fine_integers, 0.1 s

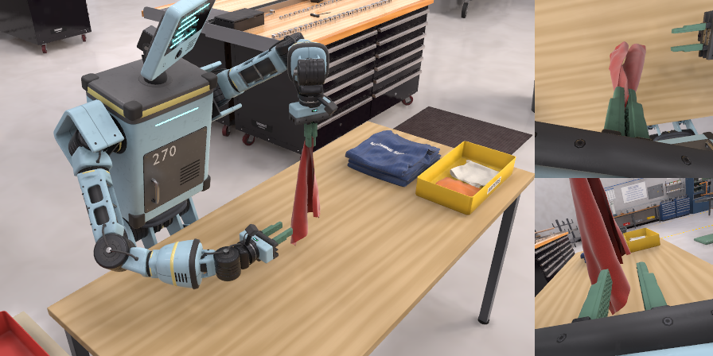R 522 14 205, 11 99 4, 99 -11 -1, 32. L 508 153 427, 1 1 -100, -44 -90 -1, 2. Base. Camera 1349 -973 1138, -57 64 -51, 75 66 -2
52220,1370,20538,-12631,-11248,-13036,3218,50842,15324,42729,-30509,7069,-99,197,0,0,0

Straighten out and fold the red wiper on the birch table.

53243,3334,20450,-12430,-11587,-12590,3218,50826,15316,42744,-30512,7086,-97,0,-5,7,0
